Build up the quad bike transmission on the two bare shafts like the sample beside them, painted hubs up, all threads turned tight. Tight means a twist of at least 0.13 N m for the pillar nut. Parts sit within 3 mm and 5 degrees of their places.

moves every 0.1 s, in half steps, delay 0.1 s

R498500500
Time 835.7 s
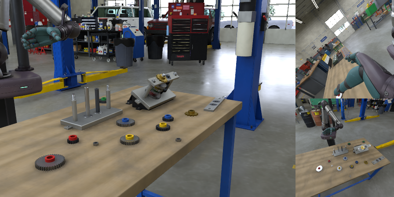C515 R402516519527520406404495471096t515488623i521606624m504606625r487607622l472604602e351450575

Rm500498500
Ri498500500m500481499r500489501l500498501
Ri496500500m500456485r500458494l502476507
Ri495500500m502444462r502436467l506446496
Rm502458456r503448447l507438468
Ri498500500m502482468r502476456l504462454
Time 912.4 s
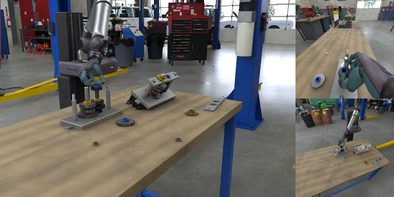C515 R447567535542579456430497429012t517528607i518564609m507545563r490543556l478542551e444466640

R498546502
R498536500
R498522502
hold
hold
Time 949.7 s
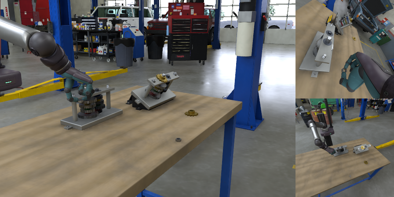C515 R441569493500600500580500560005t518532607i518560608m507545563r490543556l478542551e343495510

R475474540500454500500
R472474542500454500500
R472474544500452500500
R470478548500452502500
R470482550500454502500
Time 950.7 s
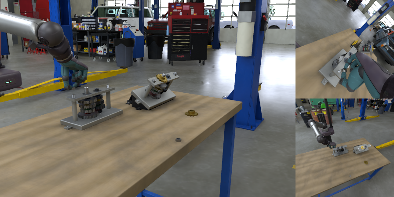C515 R431563510500600500534500594005t518532607i518560608m507545563r490543556l478542551e343493512

hold
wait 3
R500506502
R500514502
R500518502
R500520502
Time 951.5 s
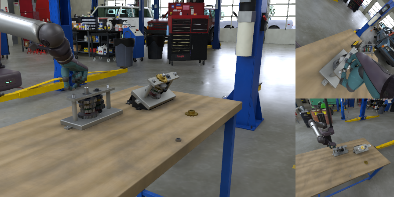C515 R431565510500600500534500594005t518532607i518560608m507545563r490543556l478542551e344494511

R500518502
R498518502
R498518500
R498516500498506500500
R498512498498542500500
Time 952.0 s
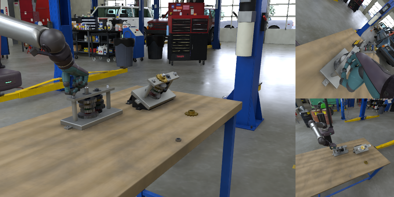C515 R431569510500600500535500594005t518532607i518560608m507545563r490543556l478542551e344495511

R498504498500586500500
R496502496500618500500
R496502496500630498500
R496502498500634498500
R496504498500634498500
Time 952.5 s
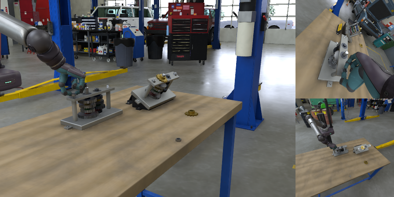C515 R431569509499600500590501544005t518532607i518560608m507545563r490543556l478542551e332478517

R494504497500624498500
R494504499500612498500
R494504499500602498500
R494502499500594500500e573464655
R496502500500590500500e577484653
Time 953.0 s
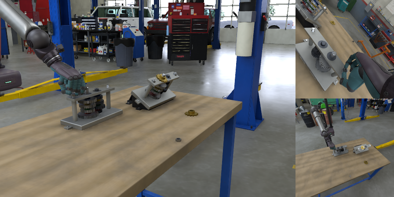C515 R430570509500600501593501464005t517532606i518560607m507545563r490543556l478542551e341462546

R496502500500588500500e577502651
R496502502500590500500e580518649
R494502499498594500500e580534645
R494502499498604502500
R494502501498616502500i502491496
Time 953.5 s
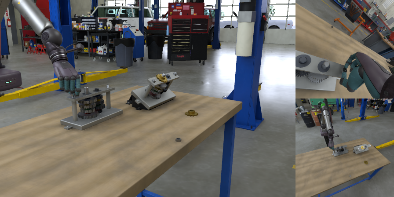C515 R430570509500600502551501414005t517532606i519560607m507545563r490543556l478542551e357466576

R494502501498628502500
R496502502498634502500
R496502504498616502500
R498502504498574502500
hold
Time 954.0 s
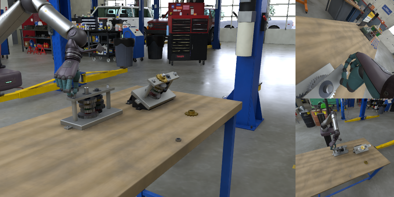C515 R429569510501600500471500404005t517532607i520560608m507545563r490543556l478542551e372483590

hold
hold
hold
Rt501507496i500492496
Rt501503499i500497499
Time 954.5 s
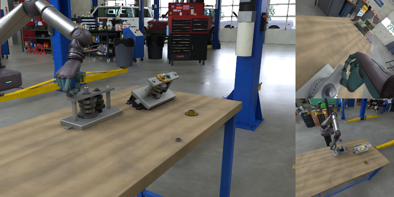C515 R429569510500600500466500406005t517532606i520560608m507545563r490543556l478542551e373484590

Rt500499500i500501500
Rt500496501i501503500
Rt499495501i500504500
Rt500496500
Rt500499499i499503500m500500502r500499502l500499501
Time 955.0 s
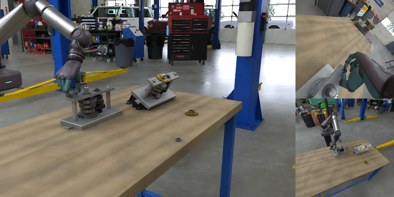C515 R429570510500600500466500406012t517528607i520563608m507545563r490543556l478542551e373484590

Ri499502500m500499506r501497503
Ri499501500m500500506r500498506l500499504
R496498500500492500500i499500500m500500506r500499504l501497505
R496498498500480500500i499500500m500500505r500500503l501499506
R496498496500444500500m500499504r500501504
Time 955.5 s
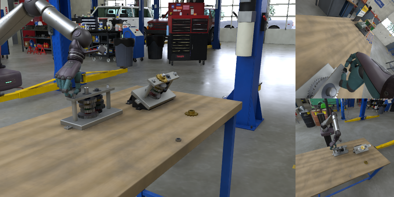C515 R429570510500600500470500404012t517528606i518565608m507544571r490540561l478539556e372483590

R498498496500404500500m500499503l500501503
R498496496500374500500r500501503
R498498498500364498500r500500502
R498496498500376498500l501499501
R500494498498392496500r500499501
